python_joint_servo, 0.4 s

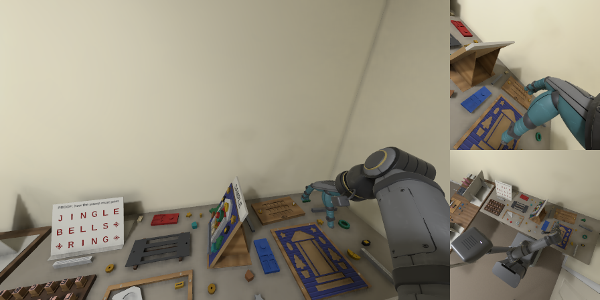R joints 20 -25 -20 100 15 75 -41, 305 -166 316, 0 0 -100, 100 0 0, 81, tips 13 -10 103, 20 89 104, 5 90 105. Torso joints 406. Base. Camera 30 142 635, 91 -15 -39, -17 -99 0
arm.servo_j([0.343, -0.436, -0.357, 1.742, 0.262, 1.310, -0.709])
arm.gripper.move(0.081)
arm.move_thumb(0.013, -0.010, 0.103)
arm.move_index(0.020, 0.089, 0.104)
arm.move_middle(0.005, 0.090, 0.105)
torso.move(0.406)
base.move(0.000, 0.000, 0.000)

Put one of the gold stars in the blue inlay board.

arm.servo_j([0.354, -0.362, -0.392, 1.795, 0.275, 1.176, -0.721])
arm.gripper.move(0.069)
arm.move_thumb(0.013, 0.000, 0.104)
arm.move_index(0.020, 0.076, 0.105)
arm.move_middle(0.005, 0.079, 0.105)
